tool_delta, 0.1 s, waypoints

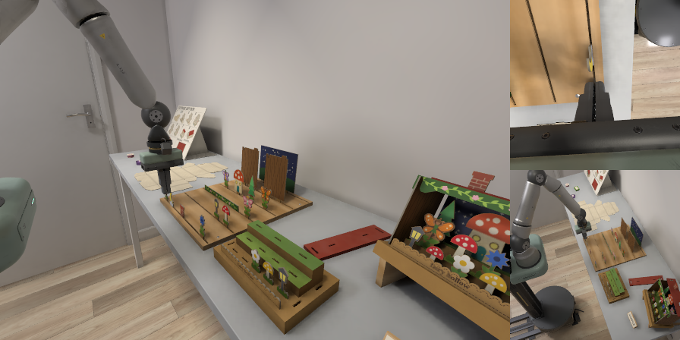R -277 275 672, 0 100 0, -80 0 -60, 1. Base. Camera 315, 0 30 95, 100 1 0

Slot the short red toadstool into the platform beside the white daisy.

R507500467500499499499 B500500500
